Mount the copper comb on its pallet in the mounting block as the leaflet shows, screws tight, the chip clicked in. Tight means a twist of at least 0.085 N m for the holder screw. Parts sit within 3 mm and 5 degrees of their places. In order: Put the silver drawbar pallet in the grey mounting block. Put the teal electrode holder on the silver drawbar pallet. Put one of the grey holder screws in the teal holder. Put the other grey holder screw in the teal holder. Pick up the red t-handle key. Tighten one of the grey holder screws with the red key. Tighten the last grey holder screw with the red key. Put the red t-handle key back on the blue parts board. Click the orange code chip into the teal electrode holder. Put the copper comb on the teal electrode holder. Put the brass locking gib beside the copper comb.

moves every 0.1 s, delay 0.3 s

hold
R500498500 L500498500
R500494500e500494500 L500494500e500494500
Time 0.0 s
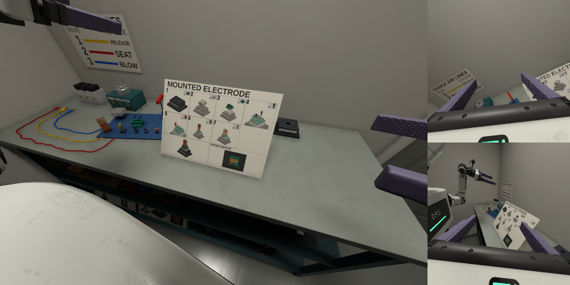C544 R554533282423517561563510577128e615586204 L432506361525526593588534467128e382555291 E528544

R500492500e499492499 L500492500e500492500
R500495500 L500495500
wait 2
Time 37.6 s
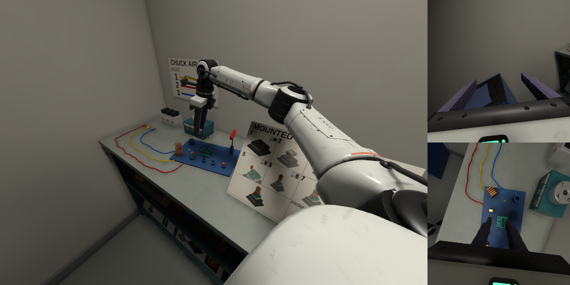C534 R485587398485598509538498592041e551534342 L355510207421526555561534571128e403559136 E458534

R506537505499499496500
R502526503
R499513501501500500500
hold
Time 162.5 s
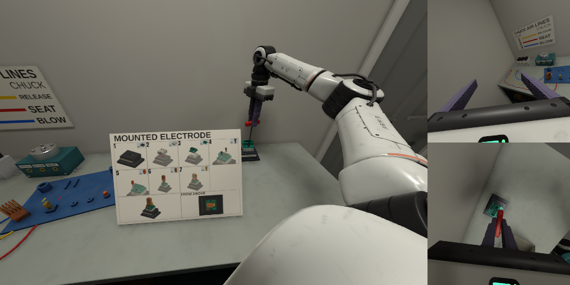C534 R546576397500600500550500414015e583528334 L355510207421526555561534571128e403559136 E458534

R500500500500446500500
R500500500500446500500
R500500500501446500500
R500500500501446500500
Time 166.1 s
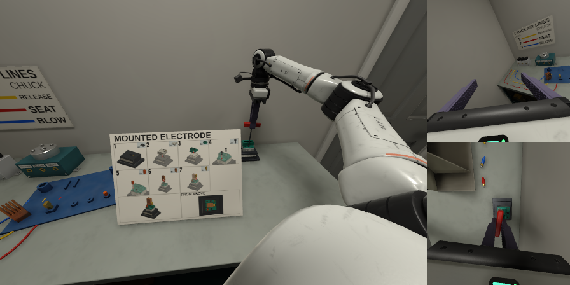C534 R546578397500600500528500596015e583529334 L355510207421526555561534571128e403560136 E458534

R500500500501554500500
R500500500501554500500
R500500501501554501500
R500500501500554501500
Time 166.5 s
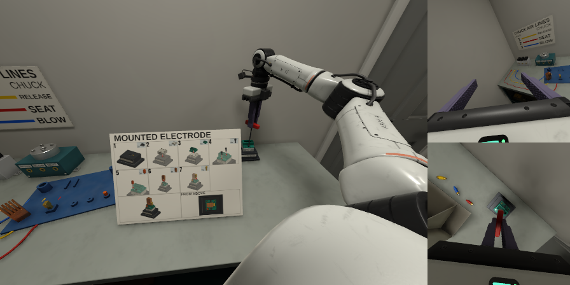C534 R546578397500600500590500543015e583528334 L355510207421526555561534571128e403559136 E458534

R500500501500554500500
R499500500501553500500
R500500500501553500500e502497499
R500500501500554501500
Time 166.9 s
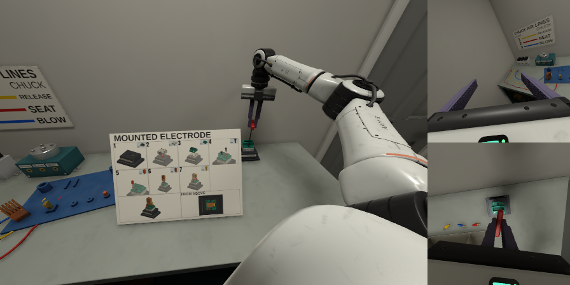C534 R546578397499600500593500462015e583529334 L355510207421526555561534571128e403559136 E458534

R500500501500555501500
R499500500501554500500
R499500500501553500500
R500500501500549500500
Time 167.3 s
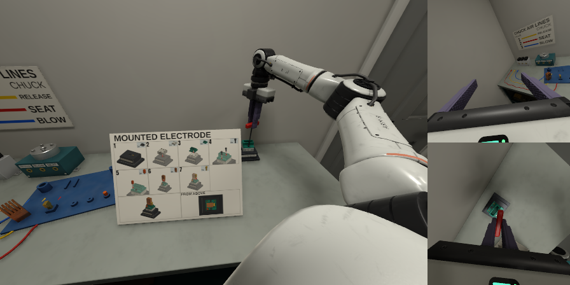C534 R546578397499600500534500406015e583528334 L355510207421526555561534571128e403559136 E458534

R500500501500542501500
R500496500500525500500
R500493500501505500500
R500493500501482500500e500495500
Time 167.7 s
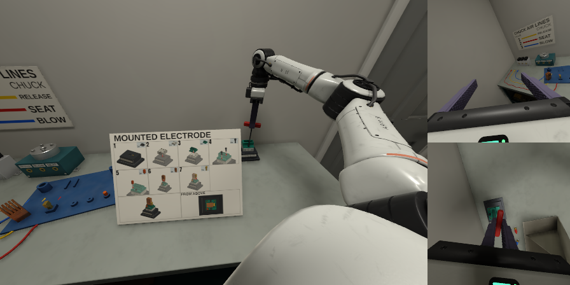C534 R546578397500600500459500409015e583529334 L355510207421526555561534571128e403559136 E458534

R500498500500464500500e499495500
R500501500499454500500
R500500500500449500500
R500500500500447499500
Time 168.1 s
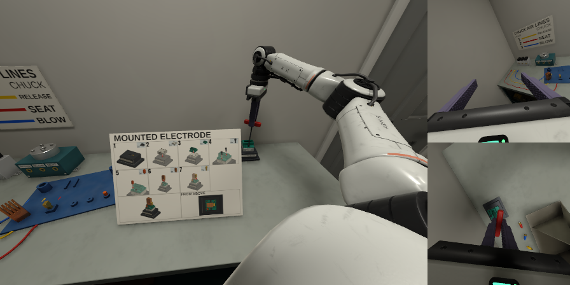C534 R546576397500600501464501407015e583528334 L355510207421526555561534571128e403560136 E458534

R500500499500446499500
R500500500500446500500
R501500500500447500500
R501500500500447500500
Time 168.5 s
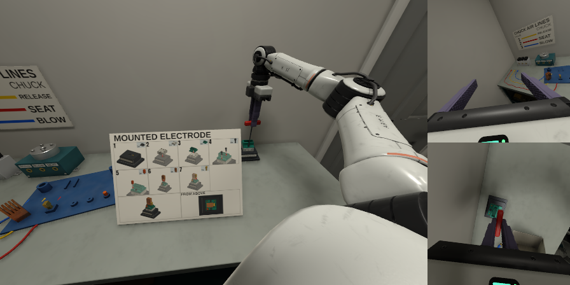C534 R545576397500600500541500409015e582528334 L355510207421526555561534571128e403559136 E458534

R500500500500446500500e500498500
R500500501500446500500
R499499501500446500500
R500500500500446500500
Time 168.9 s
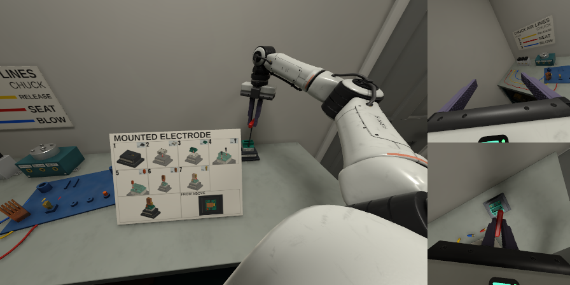C534 R546576397500600500595500469015e582528334 L355510207421526555561534571128e403559136 E458534

R500500500500446500500
R500500500500446500500
R500499500500446500500e500496499
R500500500500447500500
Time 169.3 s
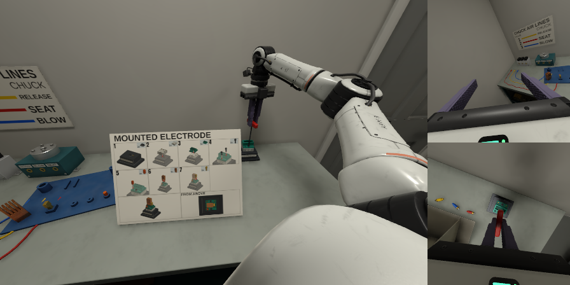C534 R546577397500600500587500550015e582529334 L355510207421526555561534571128e403559136 E458534

R500499500500447500500
R500500500500446500500
R500500500500446500500
R500500500500446500500
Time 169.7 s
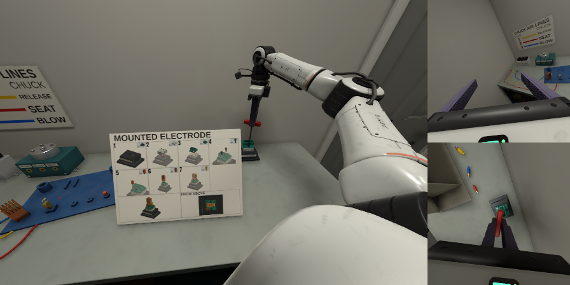C534 R546576397500600500522500598015e582528334 L355510207421526555561534571128e403559136 E458534

R500500500500446499500
R500500500500446499500
R499500500500446500500
R500500499500446500500e501497500
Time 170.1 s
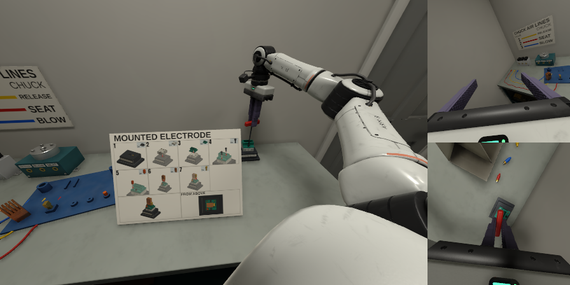C534 R546576397500600500442500581015e582529334 L355510207421526555561534571128e403559136 E458534

R500500499500450500500
R500501500500470500500
R500503500500490499500
R500504500
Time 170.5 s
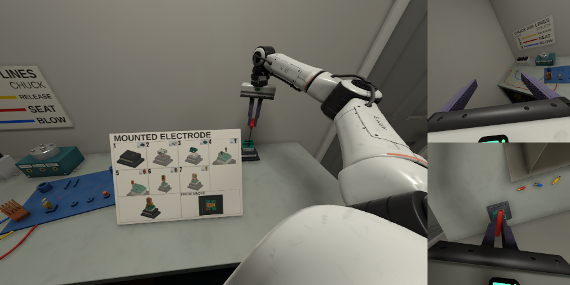C534 R546577397500600500401500512015e583528334 L355510207421526555561534571128e403560136 E458534

R500504500500500500500
hold
hold
hold
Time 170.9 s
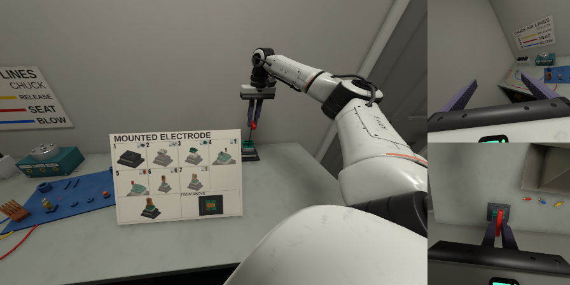C534 R546578397501600500400501494015e583529334 L355511207421526555561534571128e403560136 E458534

R500500500501523500500
R500500501501546500500
R500500501500553501500
R500500501500553501500
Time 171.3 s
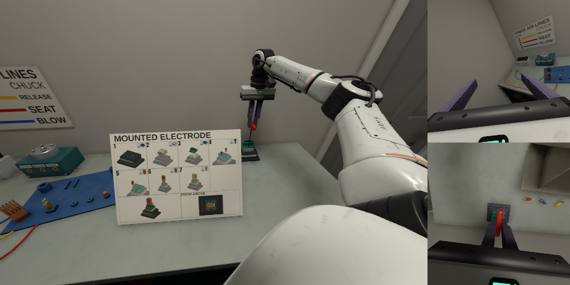C534 R546578397500600500400500495015e583529334 L355510207421526555561534571128e403560136 E458534

R500500501501553500500
R500500501501553500500e501496499
R500500501501554500500
R500500501501554500500
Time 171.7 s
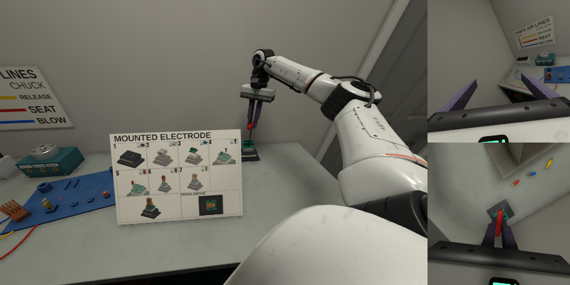C534 R546579397500600499431500573015e582530334 L355510207421526555561534571128e403560136 E458534

R500500500501553500500
R500500500501553500500
R500500501500554500500
R500500501500554501500
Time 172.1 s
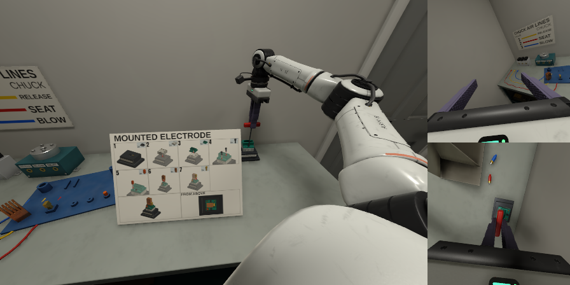C534 R546578397500600500507500600015e583529334 L355510207421526555561534571128e403559136 E458534

R500500500501553500500
R500500500501553500500e502498499
R500500501501554500500
R500500501501554500500
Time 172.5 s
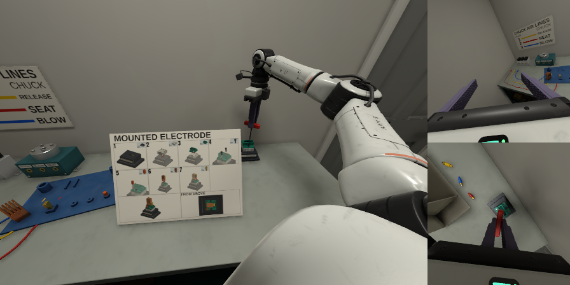C534 R546578397500600499578500562015e583529334 L355510207421526555561534571128e403559136 E458534

R500500501501553500500
R500500500501553500500
R500500500501554500500
R500500501501554500500e501497499
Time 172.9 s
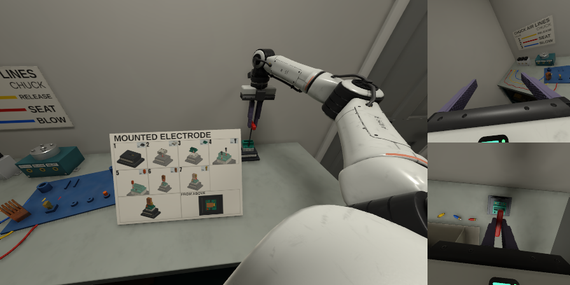C534 R546578397500600500599500484015e583529334 L355510207421526555561534571128e403559136 E458534

R500500501500553501500
R500500501501552500500
R500500500501545500500
R500500500500537500500
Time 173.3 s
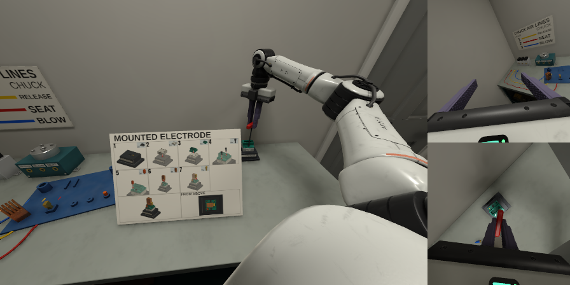C534 R546578397500600500555500416015e583528334 L355510207421526555561534571128e403559136 E458534

R500500501500529500500
R500500500500522500500
R500500500501513500500
hold
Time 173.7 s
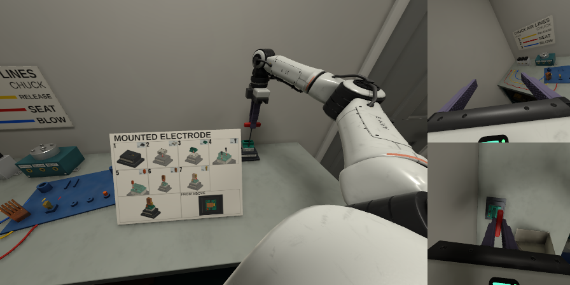C534 R546578397500600500495500400015e583529334 L355510207421526555561534571128e403559136 E458534

R500500501500502501500
hold
R500500500
hold
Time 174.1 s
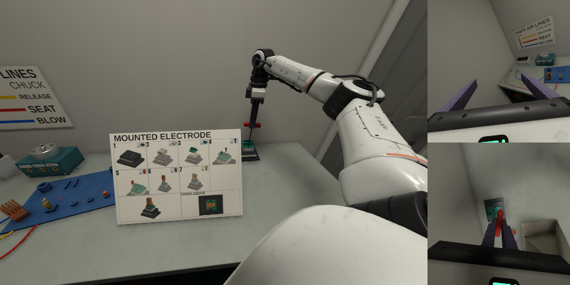C534 R545578397500600500480501402015e583529334 L355510207421526555561534571128e403559136 E458534

hold
R500499500500494500500
R500497500500487500500
R500488500500490500500
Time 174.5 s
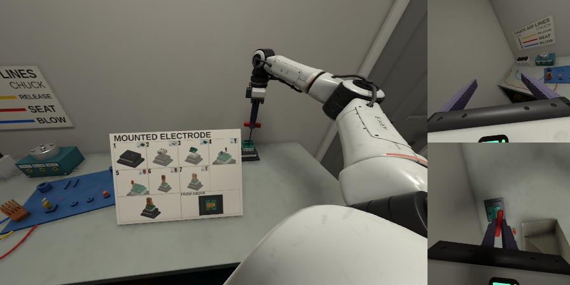C534 R546578397500600500479500402015e583529334 L355510207421526555561534571128e403559136 E458534

R500481500500493500500
R500487500500476500500e496493501
R500496500500456499500e499495499
R500500500501448500500
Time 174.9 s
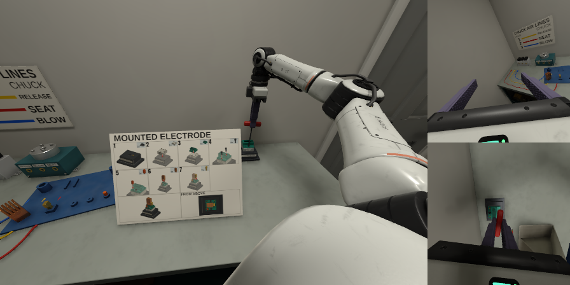C534 R546575397500600500493500400015e582527334 L355510207421526555561534571128e403559136 E458534

R500500500500446500500
R500500500500446500500
R499500500500446500500
R500500500500447500500
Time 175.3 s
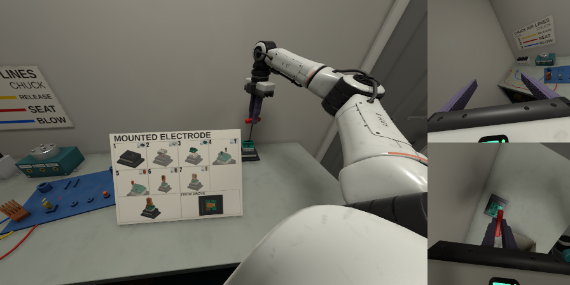C534 R546573397500600500555501417015e582527334 L355510207421526555561534571128e403560136 E458534

R500500500500447500500
R500500500501446500500
R500500500501446500500e501498500
R500500500500446500500
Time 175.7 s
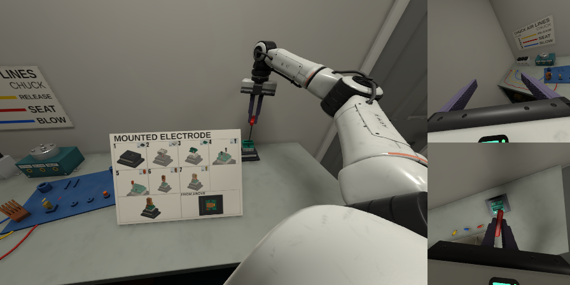C534 R546573397500600500597500475015e581527334 L355510207421526555561534571128e403559136 E458534

R500499500500446500500
R500500500500446499500
R500500500500446500500
R500500500500446500500
